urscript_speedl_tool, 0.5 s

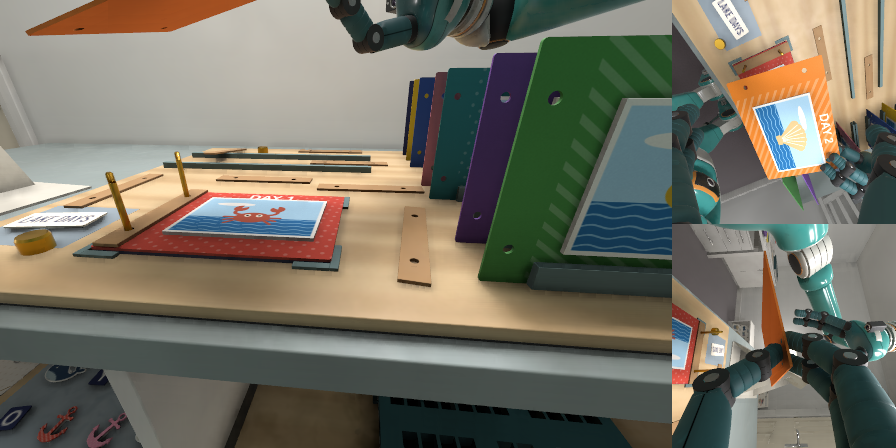R -4 -85 266, -82 1 -58, -1 -100 -1, 0, tips 0 -8 144, 12 6 146, -12 5 146. L -137 -128 238, 20 98 8, 49 -17 85, 126, tips 0 83 141, 12 -81 143, -12 -81 143. Base. Head 13 25. Camera 896, 0 42 91, 100 0 0

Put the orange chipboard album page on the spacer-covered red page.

speedl(in_tool([-0.002, -0.001, 0.001, -0.01, 0.00, 0.01]), a=5) # right
rq_move(255) # right
set_thumb([0.000, 0.000, 0.000]) # right
set_index([0.000, 0.000, 0.000]) # right
set_middle([0.000, 0.000, 0.000]) # right
speedl(in_tool([-0.017, -0.004, 0.039, -0.12, -0.01, -0.59]), a=5) # left
rq_move(0) # left
set_thumb([0.000, 0.000, 0.000]) # left
set_index([0.000, 0.000, 0.000]) # left
set_middle([0.000, 0.000, 0.000]) # left
set_base([0.000, 0.000, 0.000])
set_head([0.00, 0.00])
